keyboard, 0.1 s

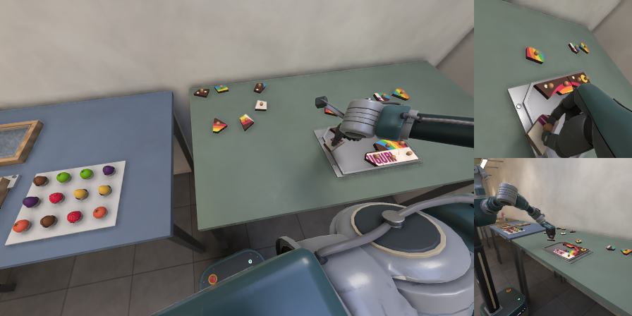R 337 494 373, -1 100 1, 70 -1 72, 3, tips 15 33 124, 16 57 125, 7 44 65, -10 42 58, -21 41 53. Base. Head -22 58. Camera 571, 0 85 53, 100 0 0

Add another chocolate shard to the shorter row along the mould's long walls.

> d23 f1 s12 e5 x3
